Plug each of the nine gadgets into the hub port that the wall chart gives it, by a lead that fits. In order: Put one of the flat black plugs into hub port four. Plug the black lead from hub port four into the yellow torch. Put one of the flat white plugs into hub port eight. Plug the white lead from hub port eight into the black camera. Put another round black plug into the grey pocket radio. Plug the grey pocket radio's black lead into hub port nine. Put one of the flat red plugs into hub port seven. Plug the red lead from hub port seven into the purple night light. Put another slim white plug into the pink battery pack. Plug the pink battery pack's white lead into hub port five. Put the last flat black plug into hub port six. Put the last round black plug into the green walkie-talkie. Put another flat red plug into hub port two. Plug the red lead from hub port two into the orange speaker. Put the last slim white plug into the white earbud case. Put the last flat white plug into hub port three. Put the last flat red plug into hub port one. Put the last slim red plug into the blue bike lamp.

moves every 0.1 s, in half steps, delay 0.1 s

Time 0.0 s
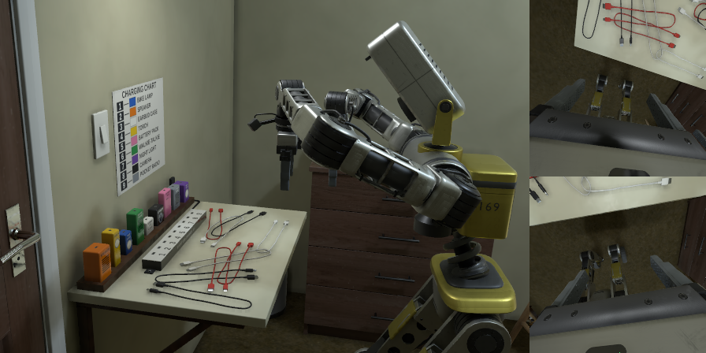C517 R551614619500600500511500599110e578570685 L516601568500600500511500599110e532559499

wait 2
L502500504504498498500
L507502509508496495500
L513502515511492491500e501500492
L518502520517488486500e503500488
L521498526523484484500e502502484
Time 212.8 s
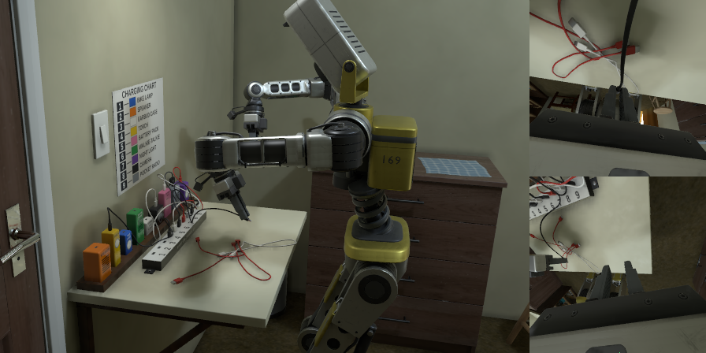C517 R493618695503593464519535592025e562564732 L487645621546588487527500596008e472581558

L400468485506496526500
L400468485506496526500e498462484
L400468487506498526500
L400468487506498526500
L402468487506496526500
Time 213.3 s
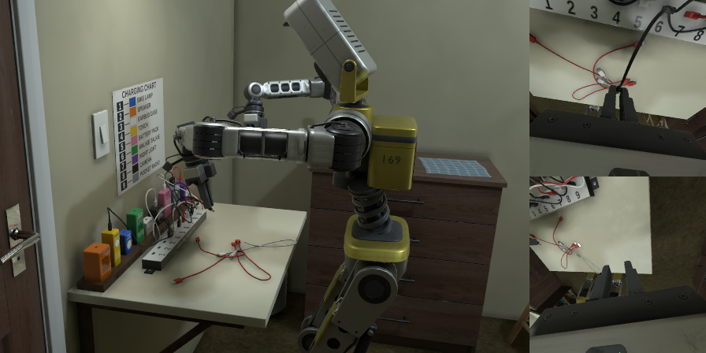C517 R493618695503593464519535592025e562563732 L461636617525597493525500597008e471572554

L400468485506496526500
L400468487506498526500
L402468487506498526500e502478502
L402470487506498526500e503480506
L405476489506498526500
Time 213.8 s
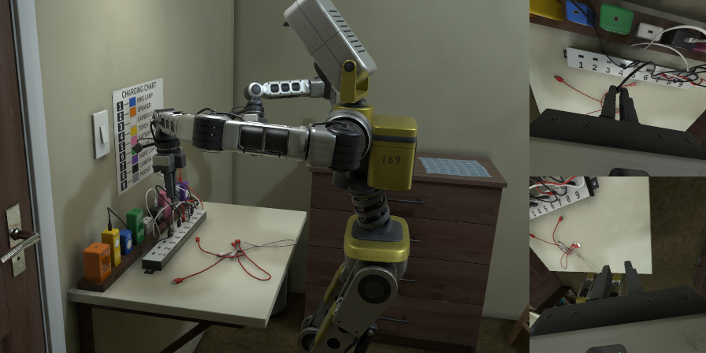C517 R493618695503593464519535592025e562563732 L434628613503600500522500598008e472567553

L411484494506496524500
L424498501506496524500
L438510506504498522500
L457514508504498518500
L474510506503500512500
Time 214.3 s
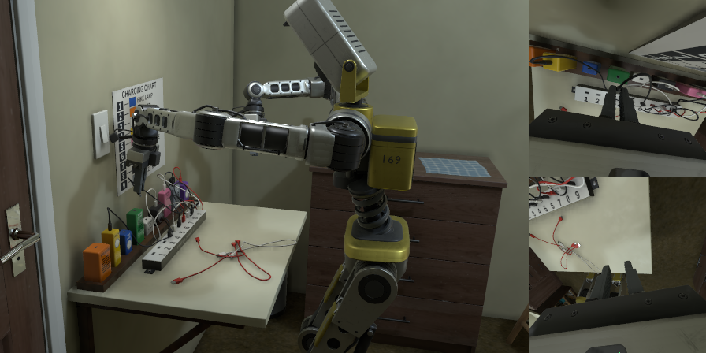C517 R493618695503593464519535592025e562563732 L412625612482598504520499598008e472567557

L488506503
L496502500
hold
hold
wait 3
L500504500501498508500
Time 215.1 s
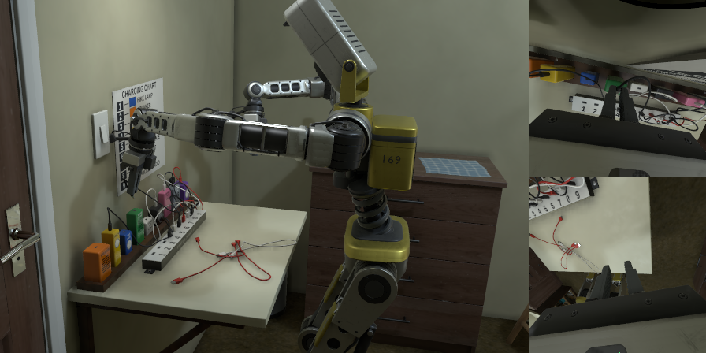C517 R493618695503593464519535592025e562563732 L409626613477597506520499598008e472569558

L502508500504498516500
L504516498505500528500e497488450
L504520498508500537500e499486444
L508524499508500541500
L508522499508502539500
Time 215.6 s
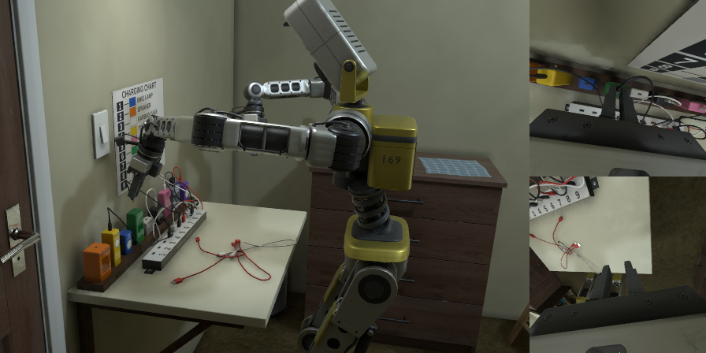C517 R493618695503593464519535592025e562563732 L409629613458591508519500598008e472567549

L506518501507502529500
L504512502504500520500
L502506500
L500502500500500504500
L500500500
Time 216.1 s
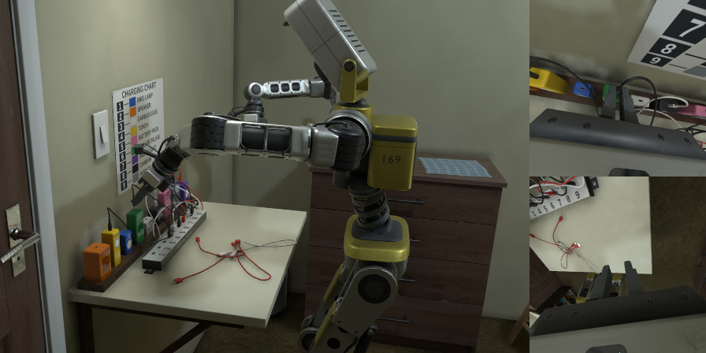C517 R493618695503593464519535592025e562563732 L411633613438578512520500598008e472567543

hold
hold
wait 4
L500502500502500500500
L500506500504500500500
L502510500
